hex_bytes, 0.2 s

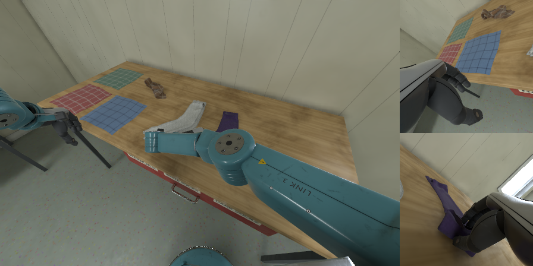R 22 488 381, 46 86 19, 80 -50 33, 28, tips 15 26 125, 21 68 126, 4 69 126. L -415 361 316, 0 100 0, 38 -1 -92, 50, tips 15 -14 124, 21 -79 125, 4 -79 125. Base. Head -5 48. Camera 1314, 0 74 67, 100 0 0

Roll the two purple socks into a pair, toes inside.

8048127EE8C6812807BDB8038318058007DB8007FF7EA7FE8008008008008008007A4800800800800800800800800800800800800800800
